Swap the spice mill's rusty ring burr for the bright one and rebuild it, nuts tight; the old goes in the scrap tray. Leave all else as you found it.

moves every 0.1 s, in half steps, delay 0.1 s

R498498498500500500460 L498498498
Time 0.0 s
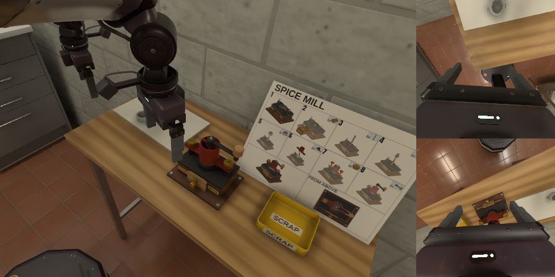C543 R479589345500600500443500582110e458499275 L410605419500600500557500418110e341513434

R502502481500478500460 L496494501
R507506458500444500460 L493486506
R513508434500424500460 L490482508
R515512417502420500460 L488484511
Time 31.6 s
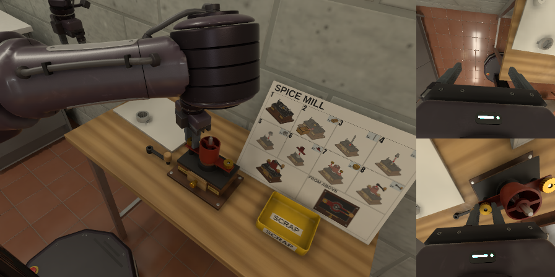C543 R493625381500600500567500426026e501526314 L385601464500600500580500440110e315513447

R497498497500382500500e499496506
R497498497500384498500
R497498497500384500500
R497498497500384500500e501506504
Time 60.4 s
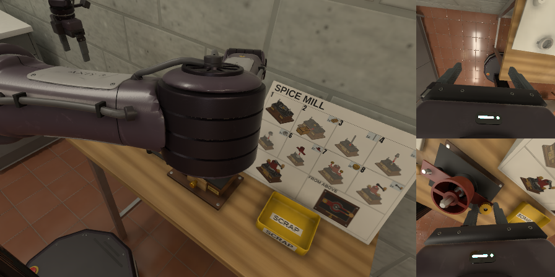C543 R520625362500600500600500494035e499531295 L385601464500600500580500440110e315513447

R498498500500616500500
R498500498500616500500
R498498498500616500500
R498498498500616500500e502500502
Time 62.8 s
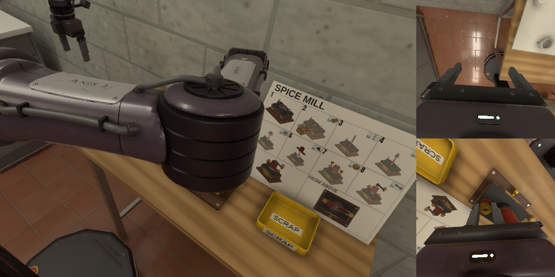C543 R520625362500600500406500466026e499534294 L385601464500600500580500440110e315514447

R498498498500384500500
R498498498500384500500e502492508
R498498498500384500500
R498498498500382500500
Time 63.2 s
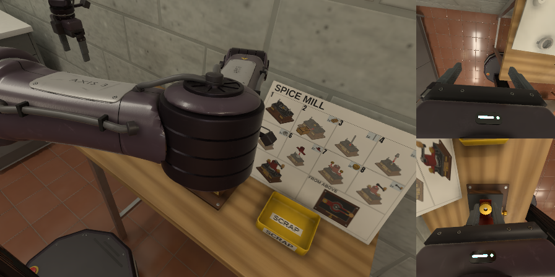C543 R520625362500600500468500405026e499533294 L385601464500600500580500440110e315513447

R498498498500382500500
R498498498500384500500e502488508
R498498498500384500500
R498498498500384498500
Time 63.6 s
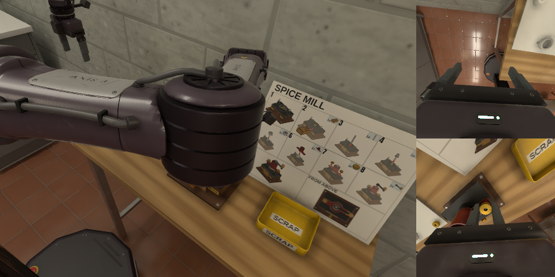C543 R520625362500600500554500416026e499532295 L385601464500600500580500440110e315513447

R498498498500384500500
R498498498500384500500e502492508
R498498498500384500500
R498498498500384500500
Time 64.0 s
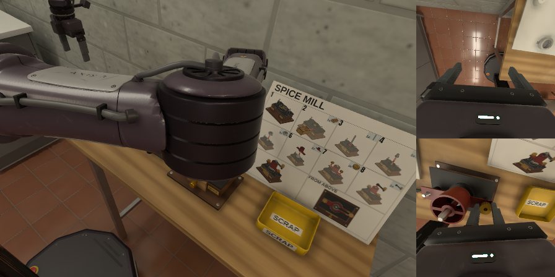C543 R520625362500600500598500479026e499531295 L385601464500600500580500440110e315513447

R498498498500384500500e500486510
R498498498500384500500
R498498498500384500500
R498498498500390500510
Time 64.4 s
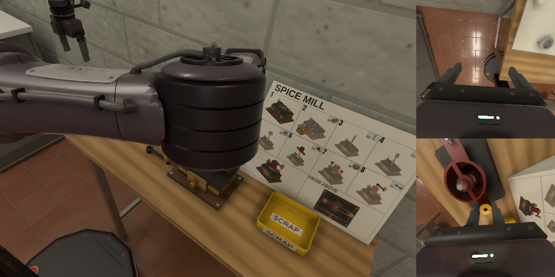C543 R520625362500600500578500563026e499529295 L385601464500600500580500440110e315514447

R498498498500432500509
R498498498500478500500
hold
hold
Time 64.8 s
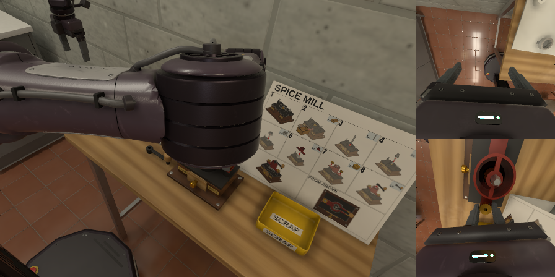C543 R520625362500600500535500594035e499529296 L385601464500600500580500440110e315514447

hold
hold
hold
R498498498500550500500
R498498498500600500500e502502502
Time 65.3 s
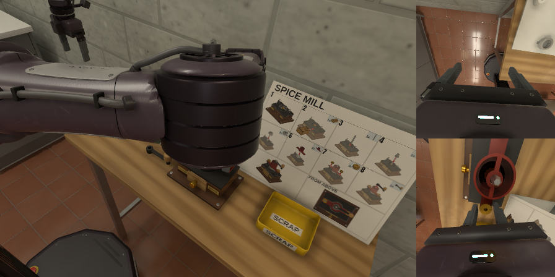C543 R520625362500600500550500587035e499529295 L385601464500600500580500440110e315514447

R498500498500614500500
R498500500500616500500
R498500498500616500500
R498496498500616498500e500502502
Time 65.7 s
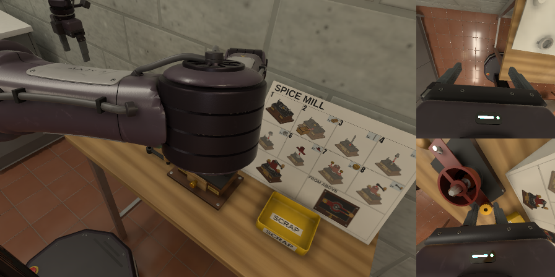C543 R520625362499600500596500527035e499530295 L385601464500600500580500440110e315513447

R498498498500616500500
R498496500502616500500
R498498498500616500500
R498500498500616500500e502502510
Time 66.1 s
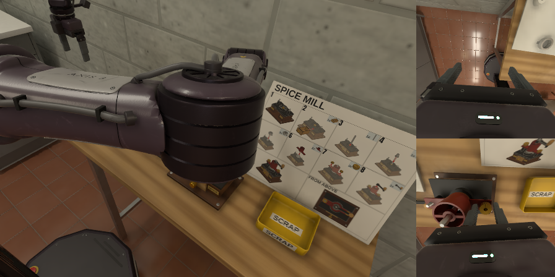C543 R520625362500600501581500441035e499532294 L385601464500600500580500440110e315513447

R498498498500616500500
R498496500500616500500
R498498498500616500500
R498500498500616500500
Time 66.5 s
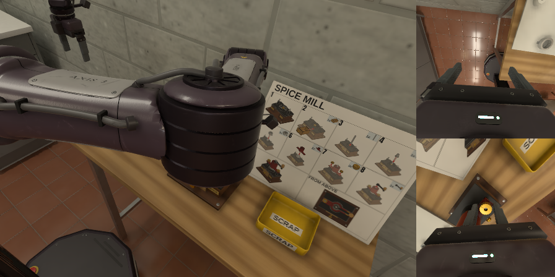C543 R520625362500600500494500400035e499534294 L385601464500600500580500440110e315513447

R498500498500616500500e502500508
R498498498500616500500
R498496500500616500500
R498498498500616500500
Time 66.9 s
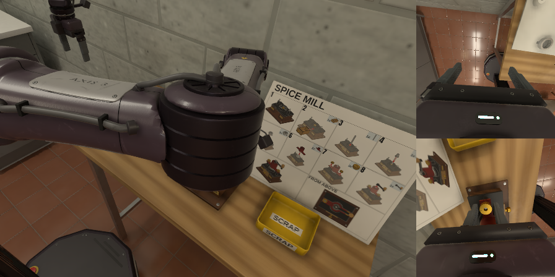C543 R520625362500600500418500443035e499534294 L385601464500600500580500440110e315513447

R497498497500616500500
R498498498500616500500e501500506
R498498498500616500500
R498498500502608500483
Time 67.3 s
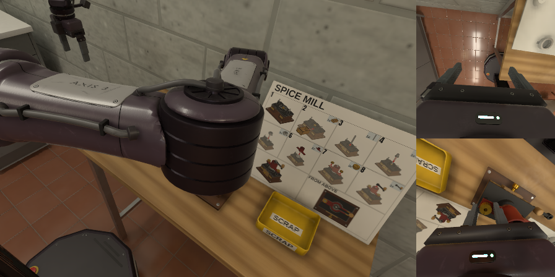C543 R520625362500600500401500517035e499535294 L385601464500600500580500440110e315513447

R498500498500568500500
hold
hold
R498498498500500500500
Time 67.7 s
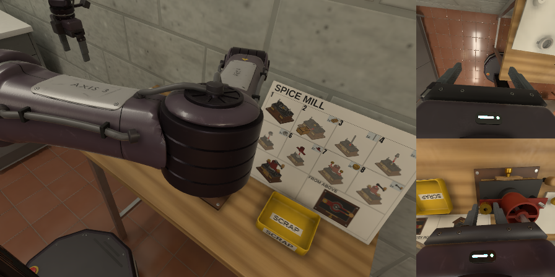C543 R520625362500600500417500555028e499536294 L385601464500600500580500440110e315513447

hold
R498498498500492500500
R498498498500450500500
R498498498500406500500e502494508
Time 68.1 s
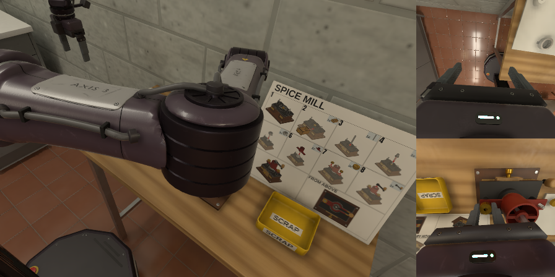C543 R520625362500600500413500548026e499536294 L385601464500600500580500440110e315513447

R498498498500388500500
R498498498500384500500
R498498498500384500500e501490506
R498498498500384500500
